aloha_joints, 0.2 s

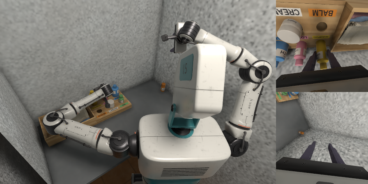R joints 152 12 -97 77 -83 87 -25, 512 -34 1297, 82 -3 -58, 58 -2 82, 57. L joints 98 74 -97 121 48 -89 89, 508 455 896, 52 48 -71, -68 73 0, 44. Torso joints 242. Base. Camera -302 205 1666, 75 -6 -66, -4 -100 4
[1.717, 1.297, -1.690, 2.106, 0.830, -1.557, 1.558, 0.35, 2.645, 0.209, -1.700, 1.337, -1.448, 1.524, -0.439, 0.44, 0.242, 0.000, 0.000, 0.000]

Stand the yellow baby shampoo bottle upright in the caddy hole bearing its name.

[1.705, 1.296, -1.695, 2.107, 0.819, -1.551, 1.568, 0.33, 2.645, 0.209, -1.700, 1.338, -1.448, 1.524, -0.439, 0.44, 0.242, 0.000, 0.000, 0.000]
